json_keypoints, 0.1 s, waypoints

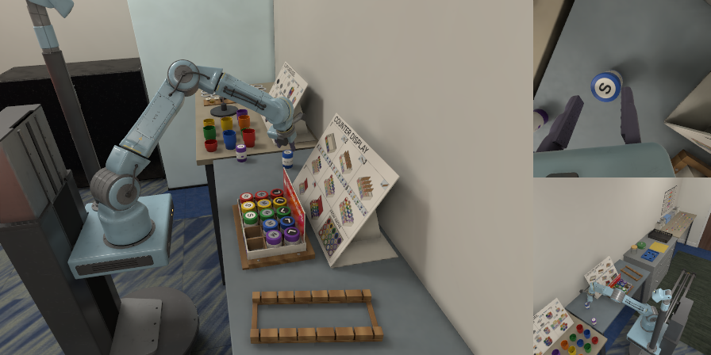R 662 194 94, 30 29 -91, 71 -70 1, 52. Base. Camera 388 -971 694, 12 84 -52, 98 -17 -4
{"arm": {"points": [625.7, 159.4, 203.1, 636.0, 219.3, 93.5, 687.7, 168.5, 94.5]}, "base": [0.0, 0.0, 0.000]}

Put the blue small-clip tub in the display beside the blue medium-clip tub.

{"arm": {"points": [627.3, 159.4, 185.8, 636.5, 220.8, 76.8, 688.8, 169.6, 76.9]}, "base": [-0.1, 0.5, 0.000]}
